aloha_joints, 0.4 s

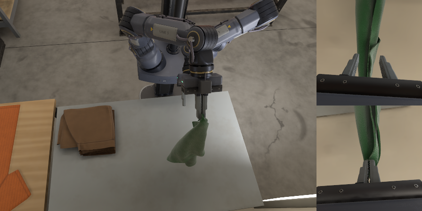R joints -22 33 30 48 -59 79 36, 609 -52 1407, 71 1 -70, -1 100 0, 3. L joints -13 27 45 118 -111 66 110, 479 -26 1225, 93 -10 -35, 10 99 0, 46. Torso joints 591. Base. Camera 856 -237 1998, -44 9 -89, 11 99 4
[-0.232, 0.473, 0.782, 2.064, -1.936, 1.150, 1.918, 0.42, -0.392, 0.576, 0.519, 0.843, -1.028, 1.373, 0.623, 0.02, 0.591, 0.000, 0.000, 0.000]

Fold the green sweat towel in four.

[-0.336, 0.617, 0.709, 1.867, -1.909, 1.323, 1.889, 0.33, -0.391, 0.573, 0.519, 0.847, -1.028, 1.372, 0.626, 0.01, 0.591, 0.000, 0.000, 0.000]
